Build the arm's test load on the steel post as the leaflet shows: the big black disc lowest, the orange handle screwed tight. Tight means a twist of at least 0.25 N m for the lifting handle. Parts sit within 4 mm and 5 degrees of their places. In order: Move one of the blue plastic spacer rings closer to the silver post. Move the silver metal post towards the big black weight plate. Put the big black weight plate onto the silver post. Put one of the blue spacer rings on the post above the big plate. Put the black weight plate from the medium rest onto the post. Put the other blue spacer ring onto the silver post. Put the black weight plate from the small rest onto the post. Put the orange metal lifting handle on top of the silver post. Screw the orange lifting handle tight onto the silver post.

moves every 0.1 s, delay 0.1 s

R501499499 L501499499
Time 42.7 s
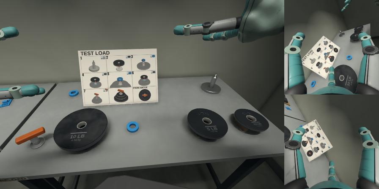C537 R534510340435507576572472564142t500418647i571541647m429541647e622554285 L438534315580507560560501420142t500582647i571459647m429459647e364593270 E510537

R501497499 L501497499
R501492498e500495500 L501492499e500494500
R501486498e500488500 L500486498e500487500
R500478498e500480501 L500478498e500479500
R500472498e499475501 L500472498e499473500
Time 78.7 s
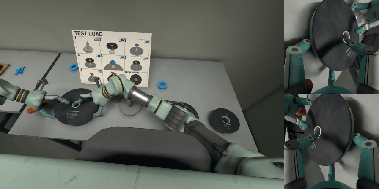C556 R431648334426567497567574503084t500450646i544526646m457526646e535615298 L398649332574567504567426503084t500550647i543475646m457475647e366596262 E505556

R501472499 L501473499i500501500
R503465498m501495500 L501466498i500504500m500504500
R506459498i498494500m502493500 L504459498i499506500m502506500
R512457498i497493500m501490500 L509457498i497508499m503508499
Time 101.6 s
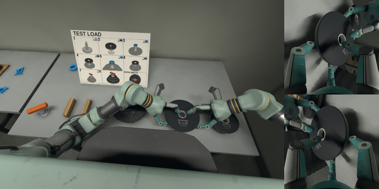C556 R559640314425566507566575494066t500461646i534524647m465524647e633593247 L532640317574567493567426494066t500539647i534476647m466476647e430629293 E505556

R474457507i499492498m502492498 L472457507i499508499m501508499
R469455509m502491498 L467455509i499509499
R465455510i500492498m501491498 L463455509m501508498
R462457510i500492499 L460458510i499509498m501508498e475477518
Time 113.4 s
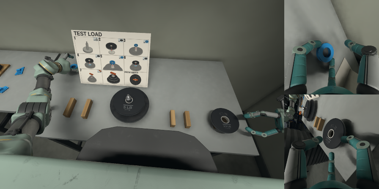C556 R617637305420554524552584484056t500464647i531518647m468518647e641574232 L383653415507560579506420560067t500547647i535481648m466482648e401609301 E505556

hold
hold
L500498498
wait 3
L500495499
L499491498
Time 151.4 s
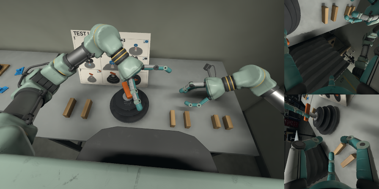C556 R548622331418557508557582495055t500464647i531518647m469518647e629593263 L503602319560567457578463551142t500609627i596447629m404445629e406590318 E505556

L460500503i501497498
L466499518i501496497
L475499529i502497497
L489499535
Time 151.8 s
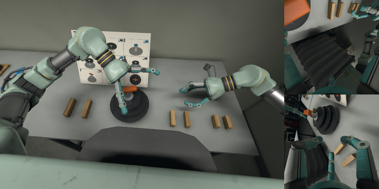C556 R548622331418557508557582495055t500464647i531518647m469518647e629593264 L492602320560567457578463551142t500609627i593445630m404445629e398588315 E505556

L503499537i505498496
L513499530
L517499522i504499496
L514499512
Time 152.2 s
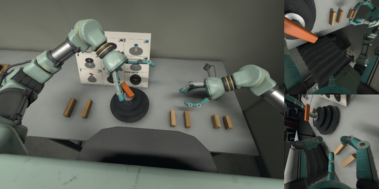C556 R548623331418557508557582495055t500464647i531518647m469518647e629593263 L492603331560567456578464552142t500609627i596443627m404445629e401585318 E505556

Li502501499
hold
hold
Li500501500
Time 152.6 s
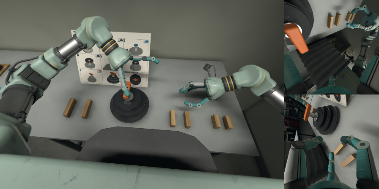C556 R548622331418557508557582495055t500464647i531518647m469518647e629593263 L495603334560567456578464551142t500609627i598444627m404445629e405584320 E505556

Li498501502
L501499499
L506499500
L513498499
L521498497i498502502
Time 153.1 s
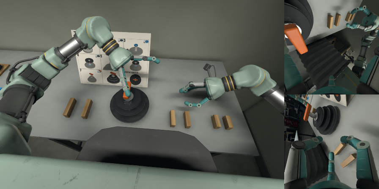C556 R548623331418557508557582495055t500464647i531518647m469518647e629593263 L496603334560567457578464551142t500609627i597444627m404445629e406584320 E505556

L526499491
L527499481
L523499471i498501502e514515500
L512499464
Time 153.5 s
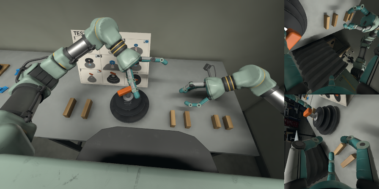C556 R548623331418557508557582495055t500464647i531518647m469518647e629593263 L505603329560567456578464551142t500609627i596446628m404445629e412586322 E505556

L500499461
L485499464i497500502
L473499472
L464499485
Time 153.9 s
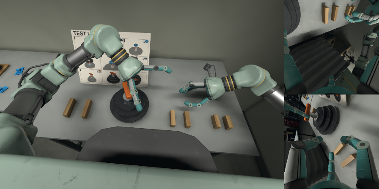C556 R548622331418557508557582495055t500464647i531518647m469518647e629593263 L504603319560567457578463551142t500609627i595447630m404445629e410590320 E505556

L461499498i499498499
L464499512i501497498
L471499524i503497497
L483499533i505497496
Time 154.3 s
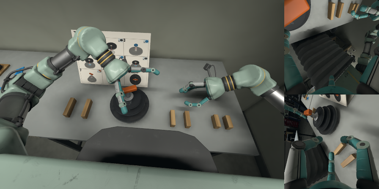C556 R548622331418557508557582495055t500464647i531518647m469518647e629593264 L492603321560567457578463551142t500609627i592445631m404445629e399588315 E505556

L496499536i505498496
L511499534
L524499527i503500497
L533499516
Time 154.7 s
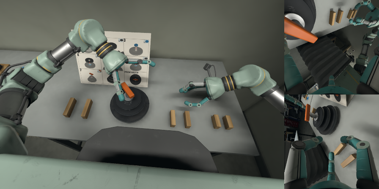C556 R548622331418557508557582495055t500464647i531518647m469518647e629593263 L492603331560567456578464552142t500609627i595443628m404445629e401585317 E505556

L537499503
L535499488i502501499
L529499475i503501498e520513503
L518499466e509517496
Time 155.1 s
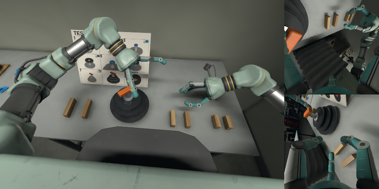C556 R548622331418557508557582495055t500464647i531518647m469518647e629593263 L504603331560567456578464551142t500609627i597444627m404445629e412586322 E505556

L505499462i501501499
L490499463
L477499468i500499499
L467499479
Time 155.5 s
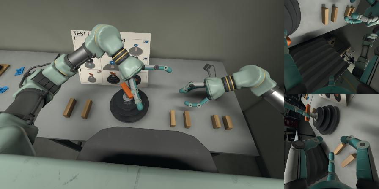C556 R548623331418557508557582495055t500464647i531518647m469518647e628593263 L504603319560567457578463551142t500609627i595448630m404445629e409591319 E505556

L462499491i501496497
L462499507
L467499520i503495496
L478500531i505496495
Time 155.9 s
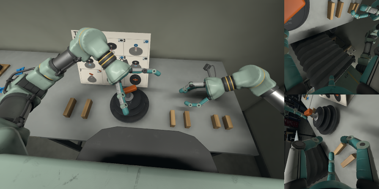C556 R548623331418557508557582495055t500464647i531518647m469518647e629593264 L493603320560567457578463551142t500609627i593446631m404445629e399589315 E505556

L490499535
L502499532i504498496
L509499526i504500496
L512499519i505500496
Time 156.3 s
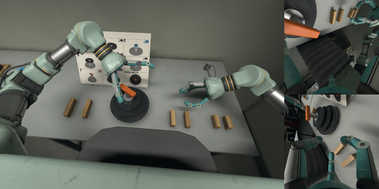C556 R548623331418557508557582495055t500464647i531518647m469518647e629593264 L491603329560566456577464552142t500609627i593441629m404445629e400587316 E505556

L512499514i507503496
L512498510i510506496
L511499508i511508496
L509499506i510510497
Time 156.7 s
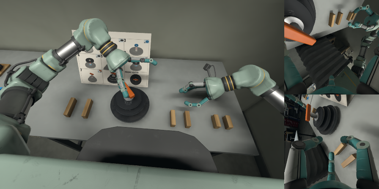C556 R549623331418557508557582495055t500464647i531518647m469518647e629593264 L494603333560567456577467555142t500609627i593436626m404445629e405585320 E505556

Li509511498
Li509513499
Li509514499
Li509515499
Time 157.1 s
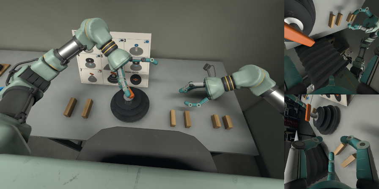C556 R549623332418557508557582495055t500464647i531518647m469518647e629593265 L495604334560567456576468556142t500609627i594436626m404445629e405585320 E505556

Li509516500
L505498503i509516499
L504498501i509516499
L502498500
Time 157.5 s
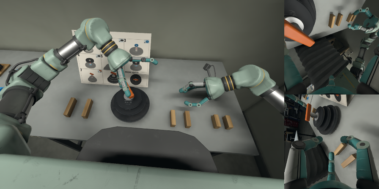C556 R549623332419557508557582495055t500464647i531518647m469518647e629593264 L495604334560567457576468556142t500609627i595440627m404445629e405585320 E505556

L499497497
L496496495i508514498
L494492493
L493486491
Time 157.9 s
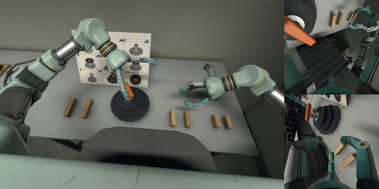C556 R548623331418557508557582495055t500464647i531518647m469518647e629593264 L492603332560567456577466555142t500609627i597449629m404445629e403585319 E505556

L494479490i506509497
L494473487i504504498
L491473479i502500498
L487476470i499493499e486498492
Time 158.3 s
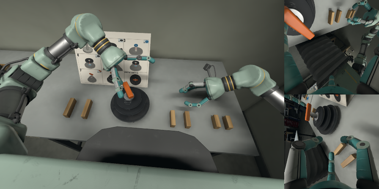C556 R548623331418557508557582495055t500464647i531518647m469518647e629593263 L490597329560567457577464552142t500609627i601458628m404445629e400583318 E505556

L481484459i495489500
L477490450i496490500
L473496443i497493500
L470499440
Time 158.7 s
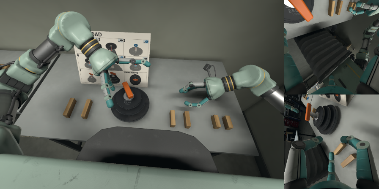C556 R548623331418557508557582495055t500464647i531518647m469518647e629593263 L483592314560567457577463551142t500609627i597446628m404445629e391584311 E505556

L466501443
L461502451500500500500
L455502464
L451502479
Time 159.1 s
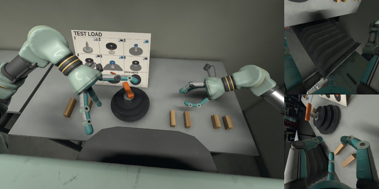C556 R548623331418557508557582495055t500464647i531518647m469518647e629593263 L473593299561567457577463551142t500609627i596445628m404445629e381584302 E505556

L451502499
L455502517
L462502536
L470502549
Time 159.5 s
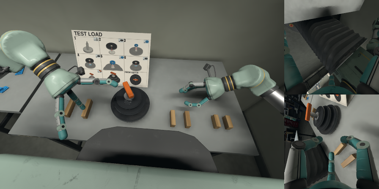C556 R548623331418557508557582495055t500464647i531518647m469518647e629593264 L457594300561567457577463552142t500609627i596445628m404445629e368578288 E505556

L476502555
L481501553
L485501544
L489500534
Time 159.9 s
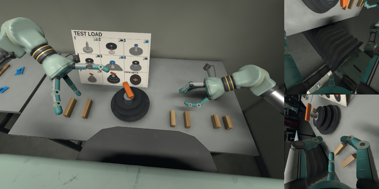C556 R548623331418557508557582495055t500464647i531518647m469518647e629593263 L449595319561566457577463551142t500609627i596445628m404445629e370576292 E505556

L493500520
hold
hold
hold
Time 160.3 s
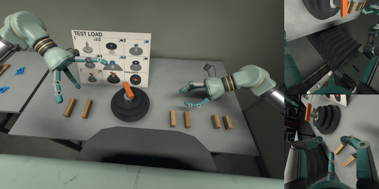C556 R548623331418557508557582495055t500464647i531518647m469518647e629593263 L447595324561567457577463551142t500609627i596445628m404445629e372575295 E505556

hold
hold
hold
hold
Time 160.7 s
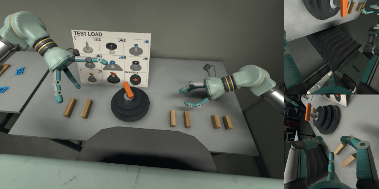C556 R548623331418557508557582495055t500464647i531518647m469518647e629593263 L447595324560567457577463551142t500609627i596445628m404445629e372575295 E505556

L501499498
hold
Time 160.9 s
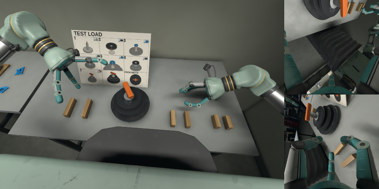C556 R548623331418557508557582495055t500464647i531518647m469518647e629593263 L447595324560567457577463551142t500609627i596445628m404445629e372575295 E505556

hold
hold
hold
hold
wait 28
done
